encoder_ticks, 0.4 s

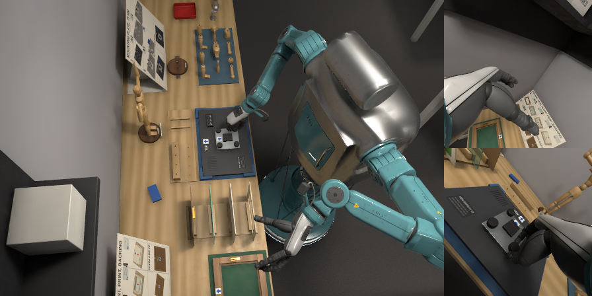R joints -23 47 -21 125 -3 -56 57, 288 -287 56, -2 0 -100, 100 -9 -2, 14, tips 17 27 124, 15 67 125, 7 44 70. L joints -16 120 45 125 65 -72 156, 510 310 608, 79 -37 -49, -37 -92 11, 96, tips 15 12 123, 21 -106 124, 4 -106 125. Torso joints 392. Base. Camera 705 472 1591, -19 -40 -90, -92 38 3
1786,2588,1804,3475,2017,1411,2696,14,17,27,124,15,67,125,7,44,70,1866,3414,2564,3469,2783,1233,3821,96,15,12,123,21,-106,124,4,-106,125,392,0,0,2048

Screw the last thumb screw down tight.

1786,2588,1804,3475,2017,1410,2696,6,-2,32,124,32,61,125,7,44,70,1866,3413,2563,3469,2783,1233,3821,96,15,12,123,21,-106,124,4,-106,125,392,0,0,2048
